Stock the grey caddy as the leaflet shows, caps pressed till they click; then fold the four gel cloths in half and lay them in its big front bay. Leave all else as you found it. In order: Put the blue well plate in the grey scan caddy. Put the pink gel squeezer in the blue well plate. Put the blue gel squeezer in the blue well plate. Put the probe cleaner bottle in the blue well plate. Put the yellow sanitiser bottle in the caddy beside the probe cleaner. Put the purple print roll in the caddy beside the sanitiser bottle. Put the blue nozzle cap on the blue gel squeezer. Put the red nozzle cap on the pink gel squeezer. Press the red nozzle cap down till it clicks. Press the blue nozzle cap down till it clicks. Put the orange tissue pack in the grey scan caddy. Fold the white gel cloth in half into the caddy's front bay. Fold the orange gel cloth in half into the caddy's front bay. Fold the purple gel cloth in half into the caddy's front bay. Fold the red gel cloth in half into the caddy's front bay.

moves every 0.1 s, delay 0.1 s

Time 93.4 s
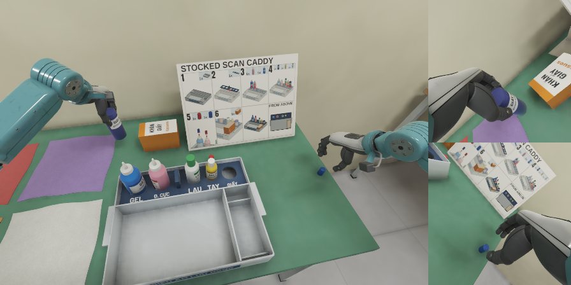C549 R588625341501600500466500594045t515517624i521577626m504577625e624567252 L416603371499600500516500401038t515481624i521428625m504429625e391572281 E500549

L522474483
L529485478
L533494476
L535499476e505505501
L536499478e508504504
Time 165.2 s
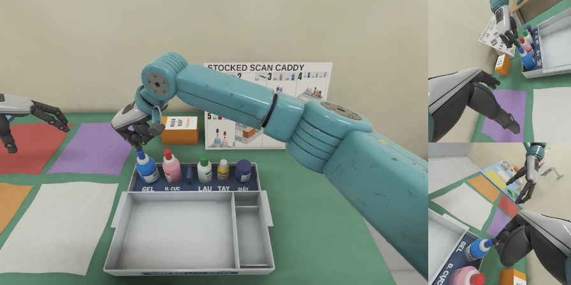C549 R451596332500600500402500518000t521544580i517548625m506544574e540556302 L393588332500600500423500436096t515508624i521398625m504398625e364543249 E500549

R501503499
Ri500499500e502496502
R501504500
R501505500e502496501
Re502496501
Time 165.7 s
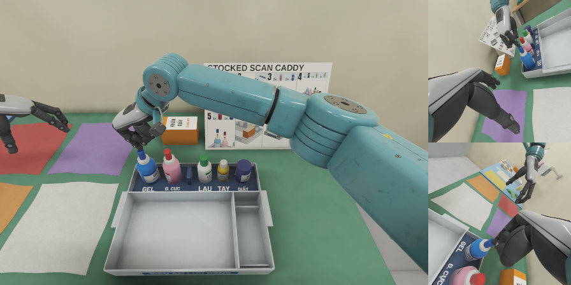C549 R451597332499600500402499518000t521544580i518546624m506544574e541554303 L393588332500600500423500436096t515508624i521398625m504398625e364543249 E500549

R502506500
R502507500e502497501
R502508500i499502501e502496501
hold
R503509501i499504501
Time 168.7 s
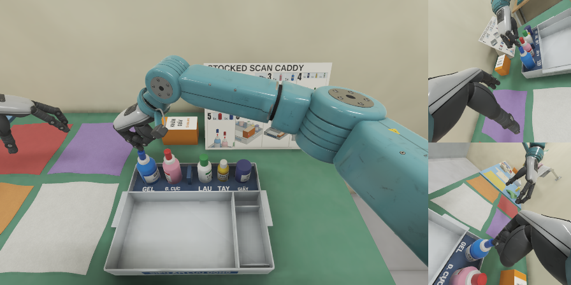C548 R451597332498600500402498518000t521544580i518544623m506544574e543552304 L393588332500600501423500436096t515508624i521398625m504398625e363543249 E500549

R505519500
R505520500i498508503
Ri498509503
R505521500i498510503
Ri498510503
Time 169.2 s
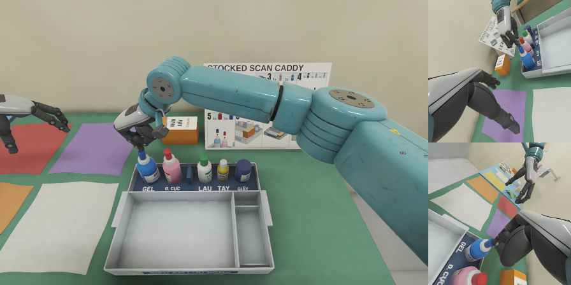C548 R451597332497600500402497518000t521544580i518545623m506544574e543552304 L393588332500600501423500436096t515508624i521398625m504398625e363543249 E500549

hold
Ri498509503
Ri498510503
R505522501
Ri498511503
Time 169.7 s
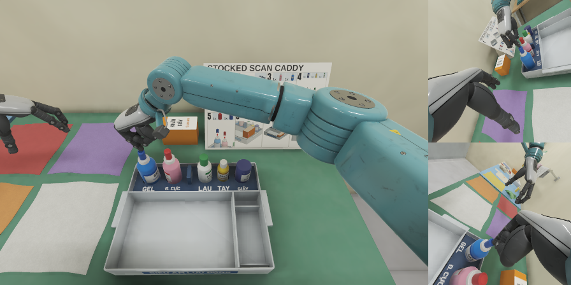C548 R451597332497600500402497518000t521544580i517546624m506544574e543552304 L393588332500600501423500436096t515508624i521398625m504398625e363543249 E500549

hold
hold
R503518501
R502514501i498511503
R500511501
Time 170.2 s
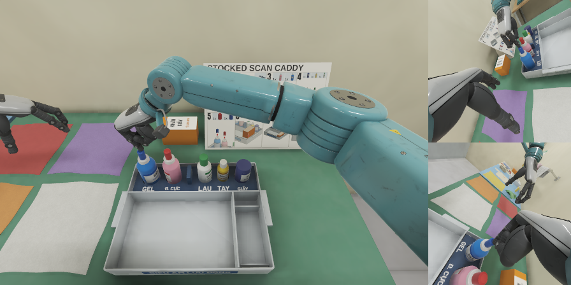C548 R451597332497600500402497518000t521544580i517548624m506544574e543552304 L393588332500600501423500436096t515508624i521398625m504398625e363543249 E500549

R500507500e496496500
R499504500e496492501
R498500501i498508502e497491501
R499495501i498508502
R499491500i498507501
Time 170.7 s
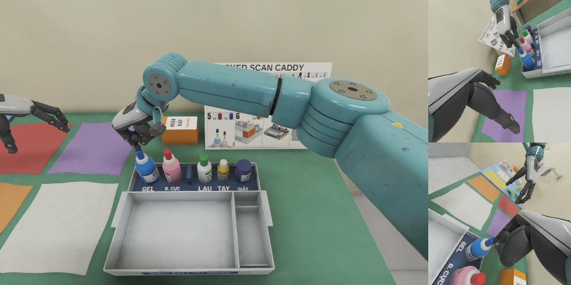C549 R451596332500600500402500518000t521544580i516555626m506544574e542548304 L393588332500600500423500436096t515508624i521398625m504398625e364543249 E500549

R500492499i501495499
Ri501491498
Ri501493498
hold
L500501500
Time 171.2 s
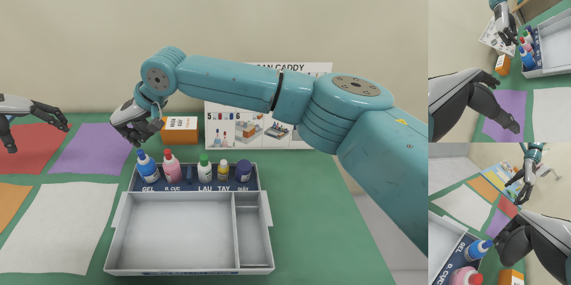C549 R451593332500600500402500518000t521544580i517549625m506544574e542547304 L393588332500600500423500436096t515508624i521398625m504398625e364543249 E500549

hold
R504495500
R512488498
R525484497500501500500
R537484495500502500500
R545489495500505500500e548491503
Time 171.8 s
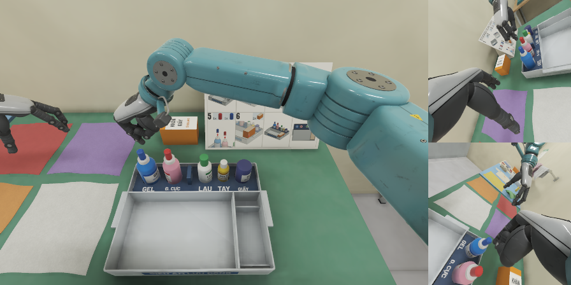C549 R456589331500600500402500519000t521544580i517548625m506544574e548545305 L393588332500600500423500436096t515508624i521398625m504398625e364543249 E500549

R548495495499507500500
R549501495499507499500
R550502495499507499500
R550502495500508500500
R549502495500508500500
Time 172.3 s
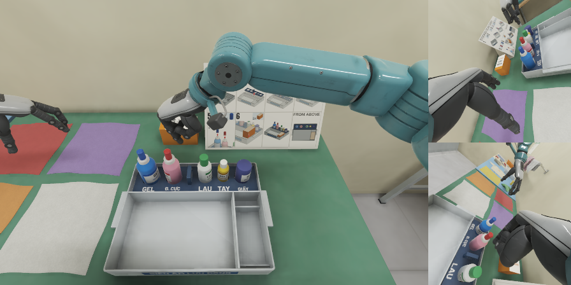C549 R481587328500600500405500530000t521544580i517548625m506544574e574543304 L393588332500600500423500436096t515508624i521398625m504398625e364543249 E500549

R549502495499508499500e544497483
R549502495499507499500e543496480
R549501495500507500500
R549502496500508500500
R549501496499508500500
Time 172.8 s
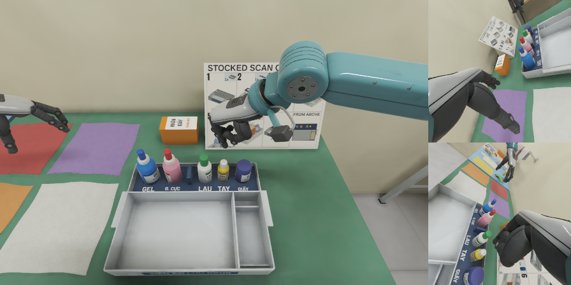C549 R508587325500600500410499543000t521544580i517548625m506544574e599543294 L393588332500600500423500436096t515508624i521398625m504398625e364543249 E500549

R549502495499507499500
R549502495500507499500
R549501495500508499500
R549501495499508500500e529495461
R549502495499508500500
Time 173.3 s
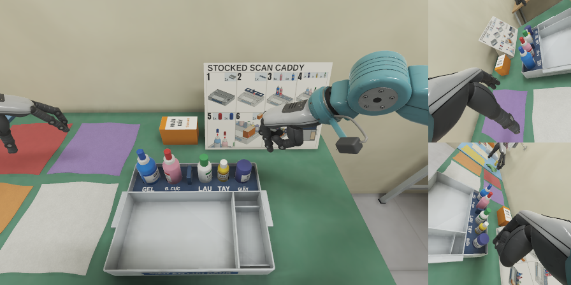C549 R534588322500600501417500556000t521544580i517548625m506544574e618543276 L393588332500600500423500436096t515508624i521398625m504398625e364543249 E500549

R549502496500508500500
R549502496500508499500
R545501496500507499500
R539501496500506500500
R530501497500504500500
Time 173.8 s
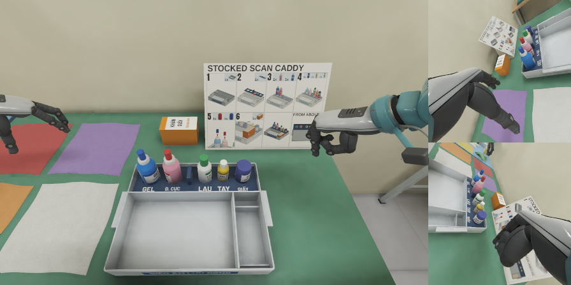C549 R559589320500600500426500567000t521544580i517548625m506544574e629542254 L393588332500600500423500436096t515508624i521398625m504398625e363543249 E500549

R521501498499503500500
R512500499499502499500
R505500500
R501500500
hold
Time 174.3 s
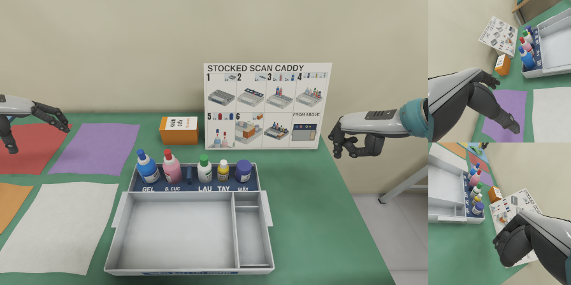C549 R569589319500600500429500571000t521544580i517548625m506544574e631541246 L393588332500600500423500436096t515508624i521398625m504398625e364543249 E500549

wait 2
Rt500500509i499510502m500500505
Rt498491530i499526504m499506525
Rt496466542i500545502m498531545
Rt495450532i504542499m498557542
Rt497457513i503524497m499555522
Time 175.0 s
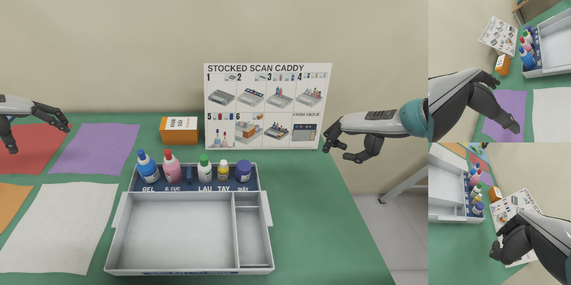C549 R569589319500600500429501571032t518525619i516585629m504560613e631541246 L393588332500600500423500436096t515508624i521398625m504398625e364543249 E500549

Rt498474500i504514497m500533505
Rt499489498m500512500
Rt500495499m500504500
hold
Ri500503499 L502500501500499500500m500499500
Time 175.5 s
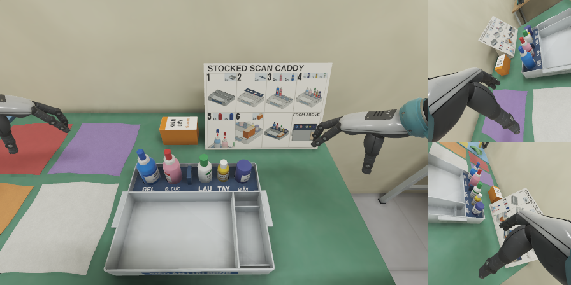C549 R569589319500600500429501571096t515489623i521603625m504606626e631541246 L393588332500600500423500436096t515508624i521398625m504398625e364543249 E500549

Rt500499500 L509500507500497500500
L519500514500493500500
L529501521500490500500
L535501525500487500500t500501500
L538501527500486500500
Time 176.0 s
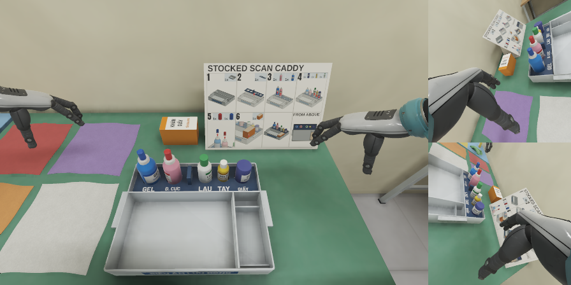C549 R569589319501600500429501571096t515488623i521606624m504606626e631541247 L402589339500600500431500428096t515508624i521398625m504398625e365545253 E500549

L538500528500486500500
L538501527500486500500
L538501527501486500500
L538501527501486500500
L538501528500486499500
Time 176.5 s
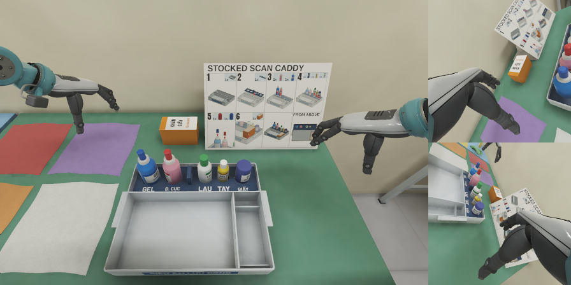C549 R569589319501600500429501571096t515488623i521606624m504606626e631541247 L422589353499600500452500412096t515509624i521398625m504398625e372549269 E500549

L538502527500486499500e526502534
L538503527500486500500
L537506526501487500500
L537510526501487500500
L536516524500488500500
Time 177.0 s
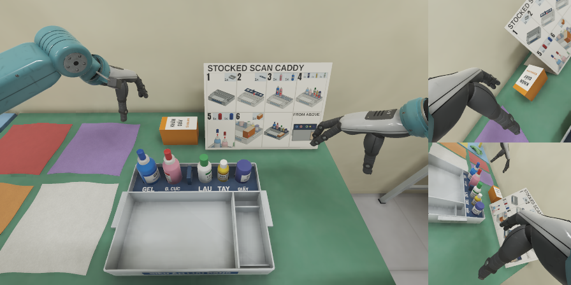C549 R569589319501600500429501571096t515488623i521606624m504606626e631541246 L442591367500600500475500403096t515509624i521398625m504398625e387551287 E500549

L535520523500489500500
L534524521501490500500
L532526521501491500500
L530529519501491500500
L527531517501492500500
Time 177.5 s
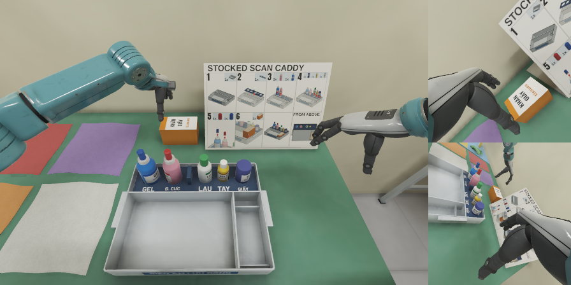C549 R569589319501600500429501571096t515488623i521606624m504606626e631541246 L460603379500600500494500400096t515509624i521398625m504398625e408556299 E500549

L518532511500495500500e528510506
L508531505e516509502
L502524502
L500516500501500500500
L500507500
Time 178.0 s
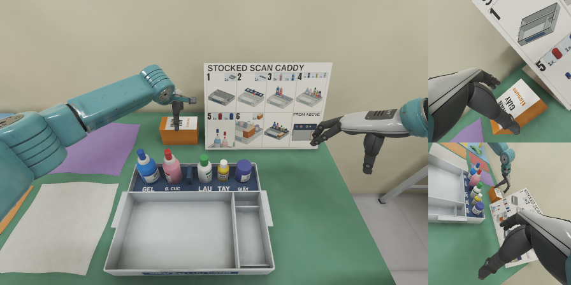C549 R569589319501600500429501571096t515488623i521606624m504606626e631541246 L467617383500600499500499400096t515509624i521398625m504398625e421561302 E500549

hold
hold
L500501500
L500503500
L500505500
L500505500
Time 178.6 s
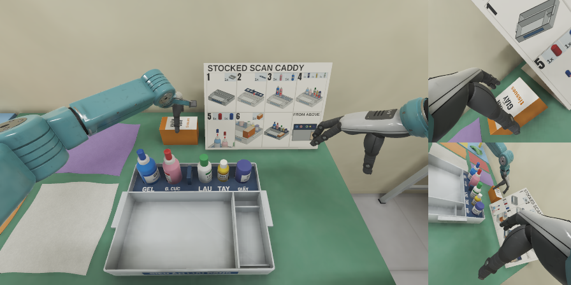C549 R569589319500600500429501571096t515488623i521606624m504606626e631541246 L467619383500600500500500400096t515509624i521398625m504398625e421563302 E500549

L500505500
L500505500
L500506500
L499506500
L499505500
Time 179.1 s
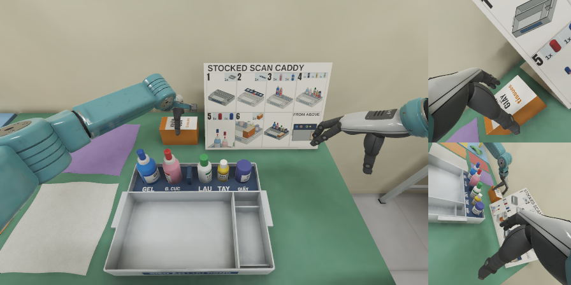C549 R569589319500600500429501571096t515488623i521606624m504606626e631541246 L467622383500600500500500400096t515509624i521398625m504398625e422564301 E500549

L500505500
L500506500
L500506500
L500505500
hold
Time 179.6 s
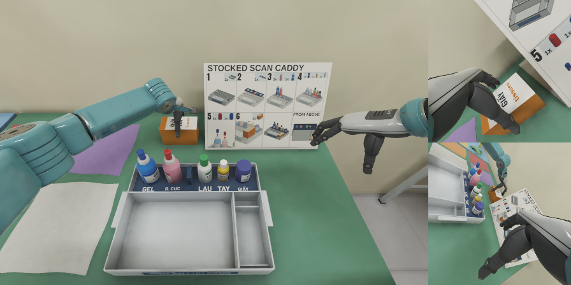C549 R569589319500600500429501571096t515488623i521606624m504606626e631541246 L467625383500600500500500400096t515509624i521398625m504398625e423565301 E500549

hold
L500500500t500499500m500501500
Lt500495500i500506500m500505500
hold
Li500504500m500505500
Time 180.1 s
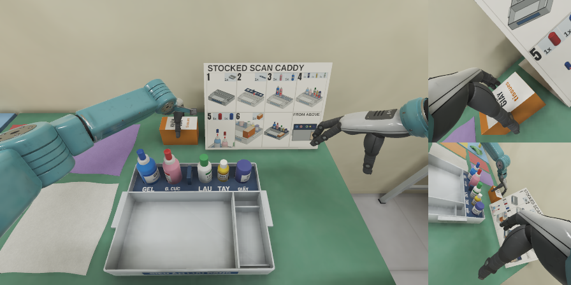C549 R569589319500600500429501571096t515488623i521606624m504606626e631541246 L467626383500600500500500400091t515507624i521402626m504401625e423566301 E500549

Lt500499501i500504500m500505500
Lt500503499i500501500m500501500
Lt500499500i500503500m500501500
Lt500499500m500503500
Lt500496500
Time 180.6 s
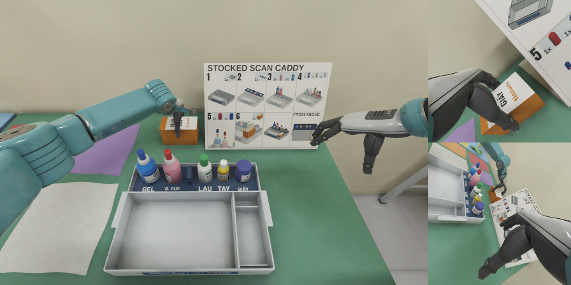C549 R569589319500600500429501571096t515488623i521606624m504606626e631541246 L467626383500600500500500400084t515505625i521406626m504405625e423566301 E500549

Lm500502500
Lt500497499
Lt500499500
Lt500497500i500503500m500503500
Li500502500
Lt500496500i500504500m500505500
Lt500496500i500504500m500505500
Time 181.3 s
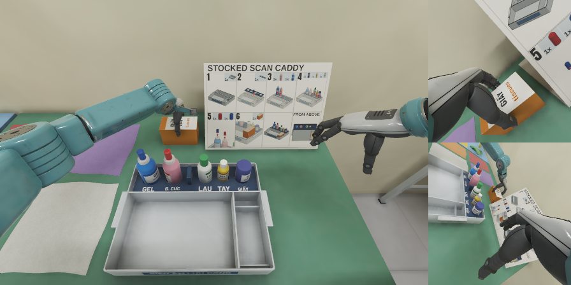C549 R569589319500600500429501571096t515488623i521606624m504606626e631541246 L467626383500600500500500400075t515499625i521409626m504410625e423566301 E500549

Lt500496500i500504500m500505500
Lt500501500i500504500m500505500
Li500505500m500505500
Lm500499500
Li500505500m500499500
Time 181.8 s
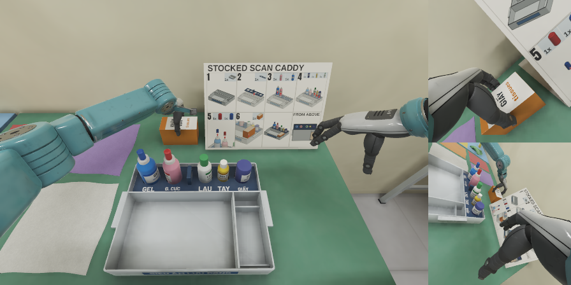C549 R569589319500600500429501571096t515488623i521606624m504606626e631541246 L467626383500600500500500400067t515498625i521416625m504416625e423566301 E500549

Li500501500
Lt500496500i500502500m500502500
Lt500491501i500504500m500504500
Lt500490501i500505500
Lt500490500i500506499m500504499
hold
Lt500492500
Li500506500m500503500
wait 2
L500491499
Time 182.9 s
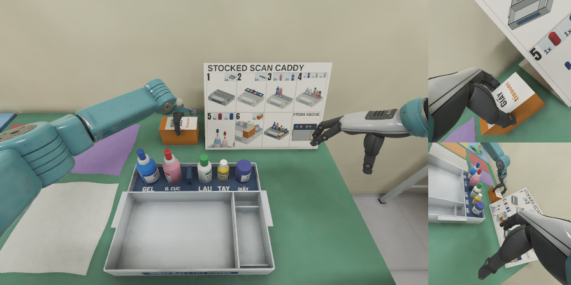C549 R569589319500600500429501571096t515488623i521606624m504606626e631541246 L467626383500600500500500400063t515496625i521418625m504418625e423566301 E500549

L500480498
L499469498
L499462497
L499458497
L499459497e492479504
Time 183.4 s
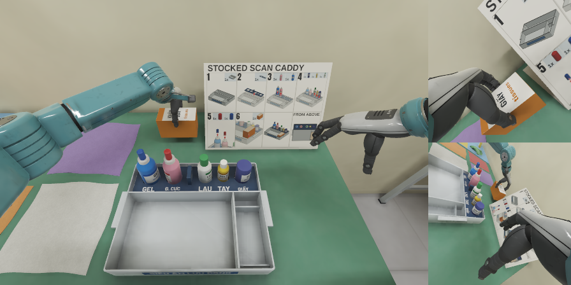C549 R569589319500600500429501571096t515488623i521606624m504606626e631541246 L467612382500600500500500400063t515496625i521418625m504418625e419561301 E500549

L500459496e493478504
L501460494499502500500
L506463490499506500500
L510468486500510500500
L513476484500512500500
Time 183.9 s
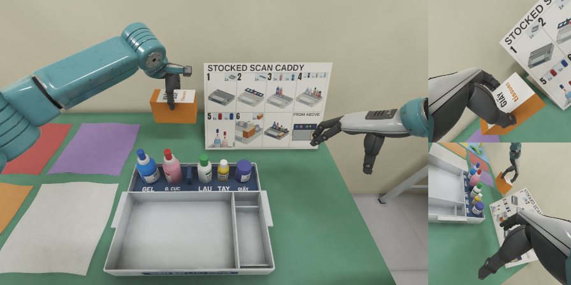C549 R569589319500600500429501571096t515488623i521606624m504606626e631541246 L468591378500600500495500400063t515496625i521418625m504418625e415551303 E500549

L515484483500514500500
L516489483500515500500
L515492483500514500500t501491500
L516493482500514500500
L516494482499515500500
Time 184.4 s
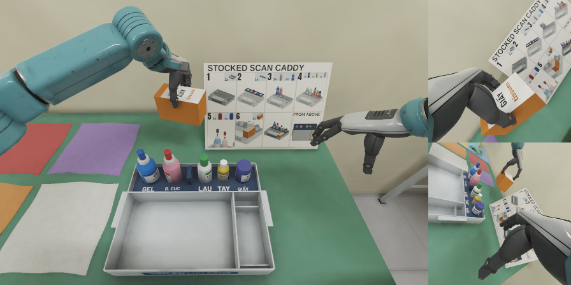C549 R569589319500600500429501571096t515488623i521606624m504606626e631541246 L476584369500600500470500405063t515496625i521418625m504418625e411549302 E500549

L516495481499515500500
L516495481500514500500e497497499
L516496480500514500500e497497499
L517496480500514500500
L518497479499514500500
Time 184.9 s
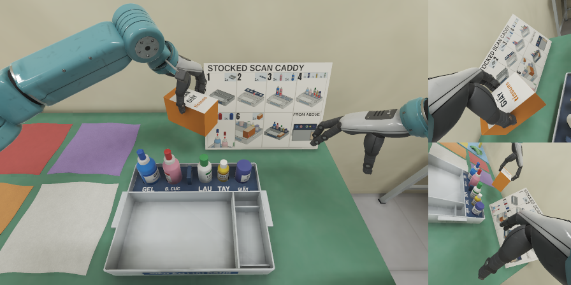C549 R569589319500600500429501571096t515488623i521606624m504606626e631541246 L484582359500600500445500416063t516496624i521418625m504418625e410548301 E500549

L518497478499514500500
L518498477500515500500
L518498476500515500500
L519499475500514500500
L519500475500514500500
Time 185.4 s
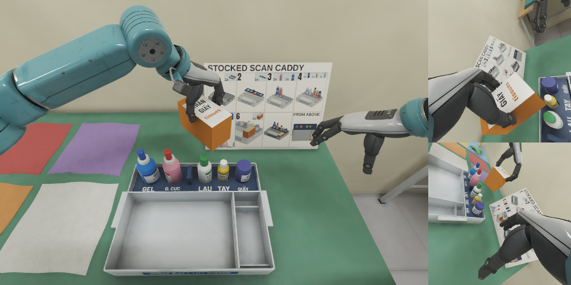C549 R569589319500600500429501571096t515488623i521606624m504606626e631541246 L494580347499600500425500434063t516496624i521418625m504418625e411549302 E500549

L519500475499514500500
L519499475499514500500
L519500475500515499500
L520500474500515499500
L519500473500514500500e510499503
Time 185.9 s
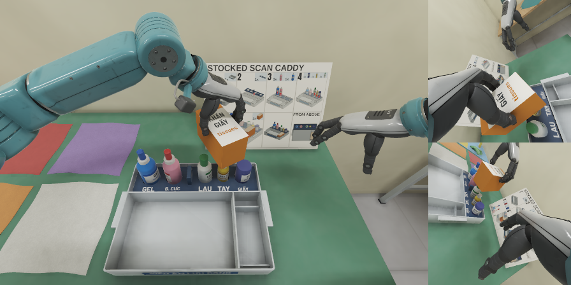C549 R569589319500600500429501571096t515488623i521606624m504606626e631541246 L504581333500600500410500456063t516496624i521418625m504418625e415551303 E500549

L519501472499514500500e510499503
L519503470500514500500
L519506467500514500500
L517508465500513500500
L515510464499511500500
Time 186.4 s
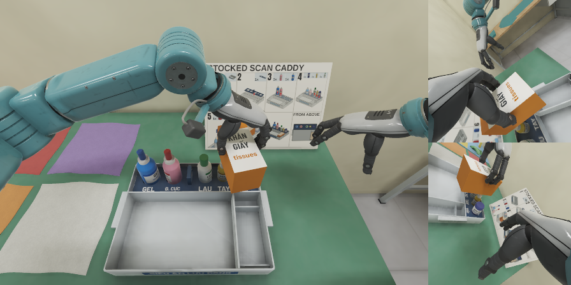C549 R569589319500600500429501571096t515488623i521606624m504606626e631541246 L514582317500600501402500480063t516496624i521418625m504418625e420552304 E500549

L513513463499509500500
L511515464500508500500
L510516464500507500500
L509517466500506500500
L508524472499505500500
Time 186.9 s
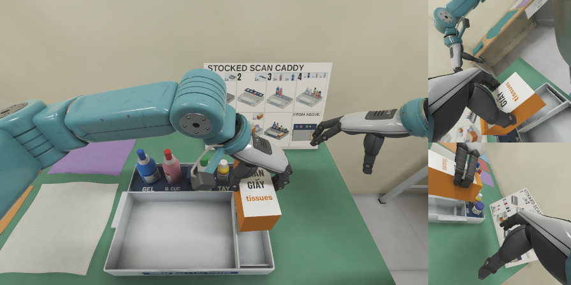C549 R569589319500600500429501571096t515488623i521606624m504606626e631541246 L520590298500600500400500495063t516496624i521418625m504418625e425557304 E500549

L506530480499504500500
L503532489
L501529496e498513495
L499522500
L499514500
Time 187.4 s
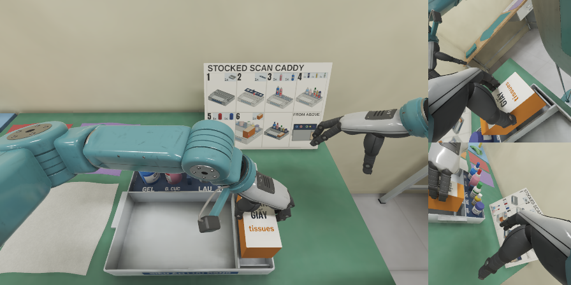C549 R569589319500600500429501571096t515488623i521606624m504606626e631541246 L522605290500600500400500500063t516496624i521418625m504418625e427566302 E500549

L500507500
hold
hold
hold
L500501500
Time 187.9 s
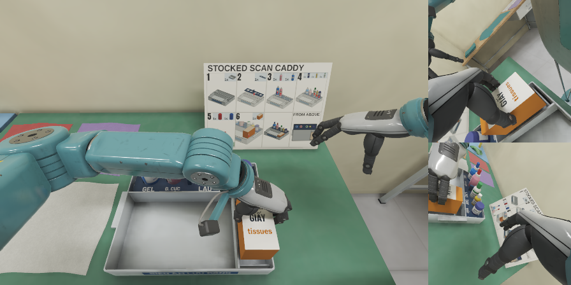C549 R569589319500600500429501571096t515488623i521606624m504606626e631541246 L522608290500600500400500500063t516496624i521418625m504418625e427568301 E500549

L500503500
L501504501
L501505501
L500505500
L499505499
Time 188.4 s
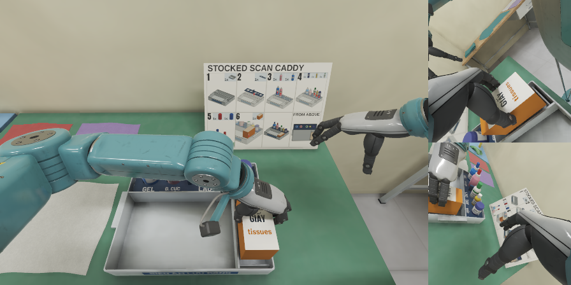C549 R569589319500600500429501571096t515488623i521606624m504606626e631541246 L522610290500600500400500500063t516496624i521418625m504418625e427569300 E500549

L500505500
L500506500
L500506500
L500505500
L500505500
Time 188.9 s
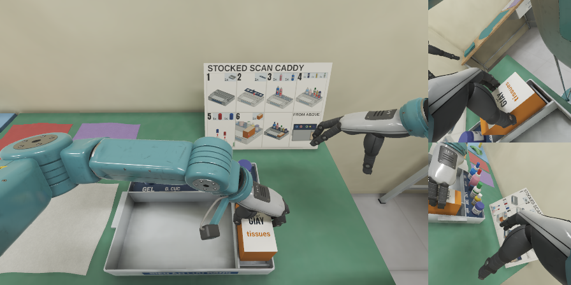C549 R569589319500600500429501571096t515488623i521606624m504606626e631541246 L522613290500600500400500500063t516496624i521418625m504418625e427570300 E500549

L500505500
L500506500
L500506500
L500505500
L500505500
